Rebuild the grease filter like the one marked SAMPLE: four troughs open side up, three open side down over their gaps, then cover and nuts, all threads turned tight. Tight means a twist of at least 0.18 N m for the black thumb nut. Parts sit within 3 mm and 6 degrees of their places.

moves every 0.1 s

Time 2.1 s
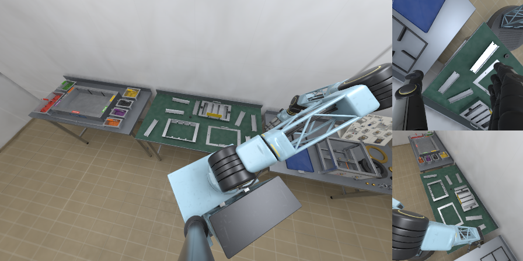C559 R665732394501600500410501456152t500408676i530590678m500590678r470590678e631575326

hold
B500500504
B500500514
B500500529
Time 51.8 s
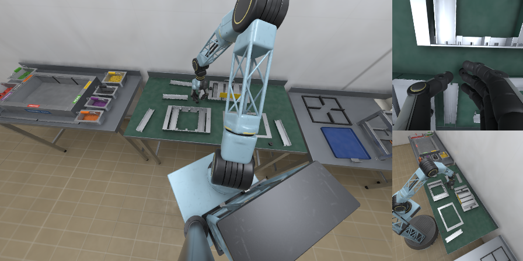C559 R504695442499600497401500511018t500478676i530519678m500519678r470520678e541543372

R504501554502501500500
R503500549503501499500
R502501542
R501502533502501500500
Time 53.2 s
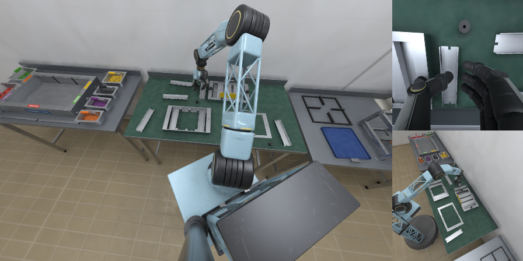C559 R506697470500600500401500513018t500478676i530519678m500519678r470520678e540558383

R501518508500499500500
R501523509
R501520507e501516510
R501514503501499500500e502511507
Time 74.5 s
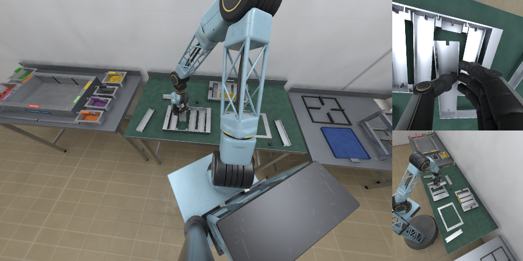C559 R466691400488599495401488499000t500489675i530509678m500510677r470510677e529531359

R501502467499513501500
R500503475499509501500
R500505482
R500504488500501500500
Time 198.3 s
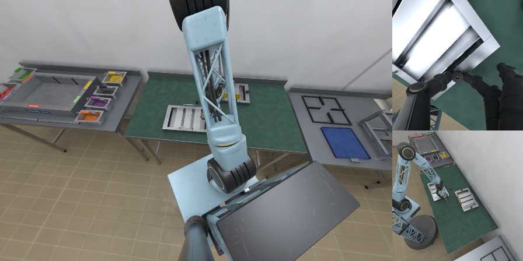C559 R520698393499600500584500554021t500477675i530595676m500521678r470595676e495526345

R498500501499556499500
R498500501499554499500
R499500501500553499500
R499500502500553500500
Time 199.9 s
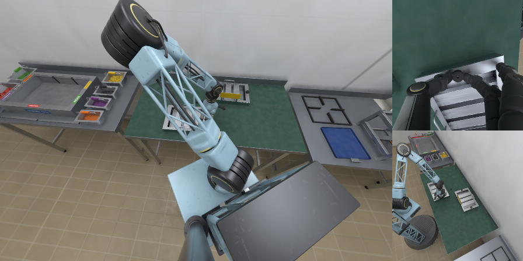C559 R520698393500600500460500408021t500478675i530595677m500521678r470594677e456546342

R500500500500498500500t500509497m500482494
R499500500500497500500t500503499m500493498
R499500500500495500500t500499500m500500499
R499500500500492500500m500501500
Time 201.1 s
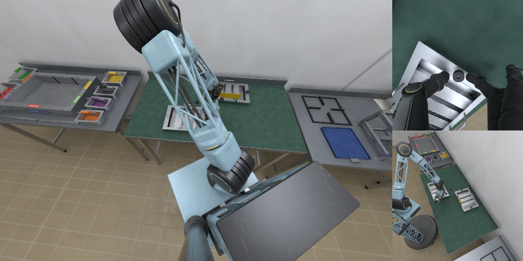C559 R520698393500600500554500416038t500469676i530613666m500530678r470617664e470537343

R500500500500449500500i500510491m500499500r500507494
R500500500500448501500i500506495r500504496
R500500500500447501500r500503497
R501499500501447500500i500505496r500503497e527489502
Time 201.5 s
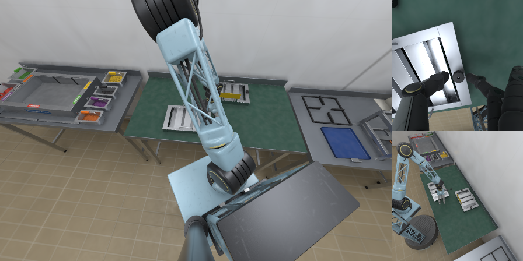C559 R520698393500600500593500463037t500469676i530620661m500529678r470622660e481531344

R500499500501447500500i500503497r500505496
R500500499500446500500i500502498
R500500499500445501500r500503497
R500500500500444501500t500501500
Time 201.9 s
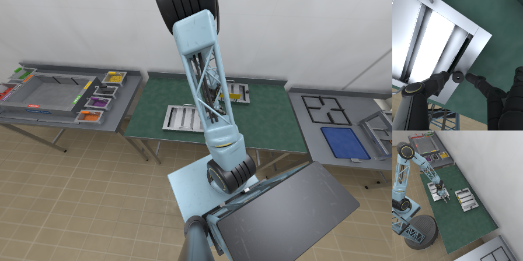C559 R520698393500600500589500546037t500469676i530624657m500529678r470625657e492527345

R500499500500445501500
R500499500500445500500
R498499501500444500500
R496500501500443501500t500504499i500498502m500489497r500497502
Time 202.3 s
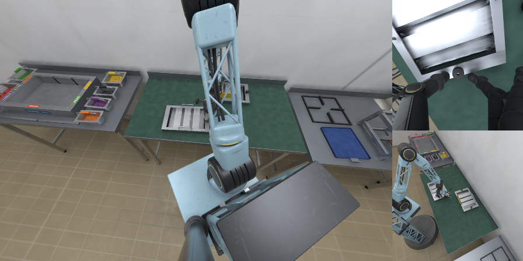C559 R520698393501600500532500595041t500469676i530624657m500534679r470625657e502524345

R497500500500443501500t500508498i500493506m500483495r500493506
R498499499500444501500t500510497m500480494r500493506
R498499499500444501500t500497501i500502498m500501501r500503498
R500500499500444501500m500509503e522498501
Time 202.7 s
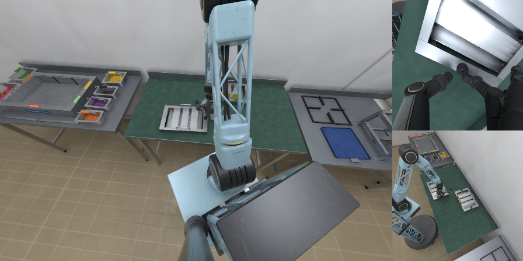C559 R520698393500600500456500590021t500476674i530619661m500521676r470620661e513523346

R500501499500444501500m500510503
R499501498500444500500m500506502
R499501496500444500500
R500502496499444500500m500495499
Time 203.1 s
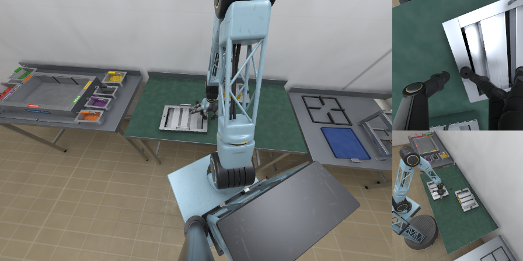C559 R519697394500600501406499533045t500470676i530624657m500539680r470625657e521522346

R502502496499444500500m500490498
R503501497499444500500m500486498
R503500498500448500500m500484497
R502500499500466500500m500483497
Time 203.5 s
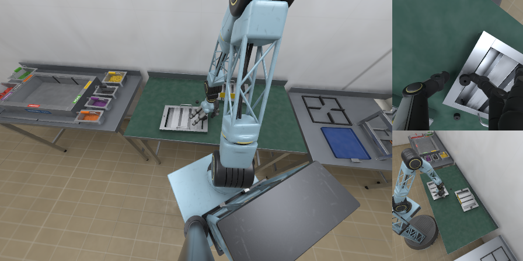C559 R519697393500600500406500466045t500470676i530624657m500538680r470625657e531522347

R501501500500486500500m500485497
Rm500487497
Rm500487497
hold
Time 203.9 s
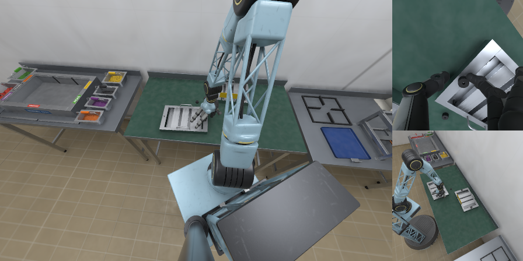C559 R519698393500600500416500446037t500470676i530624657m500530679r470625657e532523347

Rm500488496
hold
Rt500502500m500493498
R502500502t500505500m500498499
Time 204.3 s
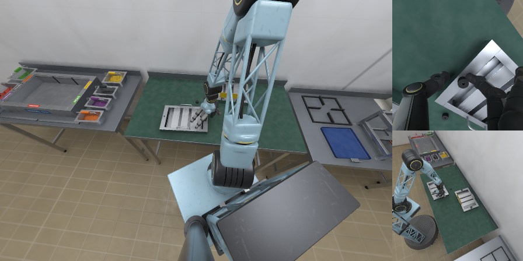C559 R519698393500600500416500446036t500470676i530624657m500529678r470625657e532523347

R502500503500502500500m500499500
R502500503500503500500t500505500m500499500
Rt500505500m500499500
R502500502500503500500t500502499i500499501m500493498r500499501
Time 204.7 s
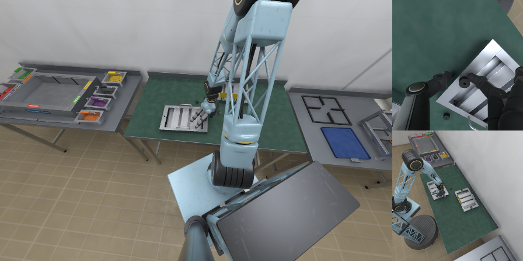C559 R520698393500600500415500447034t500476676i530624657m500533679r470625657e533523348

R502500502500504500500t500505498i500494505m500485496r500496503
R501500502500510500500t500509496i500493506m500477493r500492506
R501500503500518500500t500510496i500492506m500476492r500493506
R501500502500534500500t500509497i500492506m500480493r500492506
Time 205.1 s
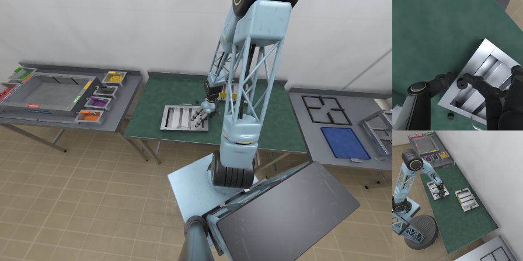C559 R520698393500600500410500457013t500483673i530618663m500519675r470618662e532523347

R502500501500549499500t500507498i500492506m500486495r500492506
R500500501500558499500t500506499i500492505m500489497r500492506
R500500502500560500500t500504500i500492505m500493499r500492505e473500499
R500501503500560500500t500490505i500514489m500512507r500512490
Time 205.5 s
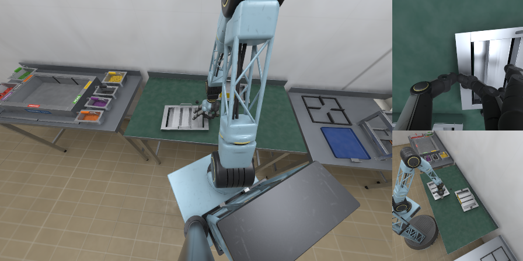C559 R520697393500600500401500516000t500488672i530609669m500507671r470611668e524522347

R501502505500561499500t500490504m500516508r500512491
R500503505499561499500m500521509r500514489
R498503504499560499500m500524510r500507494
R498504503500560499500m500528510
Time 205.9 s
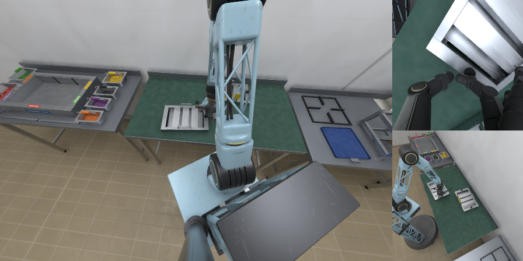C559 R521697393499600500452500588003t500479676i530624658m500505672r470623658e514522346

R498504502500560499500i500501499m500530510
R498505501499560499500m500532510
R498505502499559500500m500530508
R499502501499559499500m500505501
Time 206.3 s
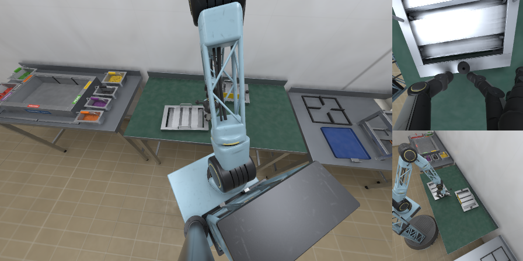C559 R520698393500600500531500595034t500479676i530624657m500536683r470625657e504524346

R500500500500558499500m500487496
R500500500500558499500m500483495e468508498
R500501500500558500500
R500500500500557500500
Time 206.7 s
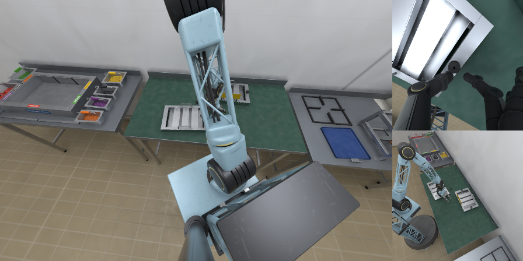C559 R520698393500600500585500552022t500478676i530625657m500523679r470625657e492527345

R501500500500555500500m500498500
R500500502500554499500e467513497
R500501502500553499500m500499500
R500500503500552499500t500502500
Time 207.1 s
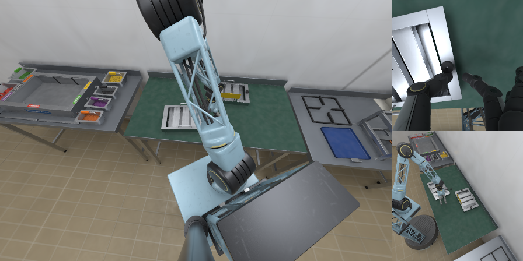C559 R520698393499600500598501478021t500477676i530625657m500520678r470625657e480531344

R502501503500551500500
R504501504500551499500t500502499
R502501501499551499500t500502499e469518499
R501500502499551499500t500499500
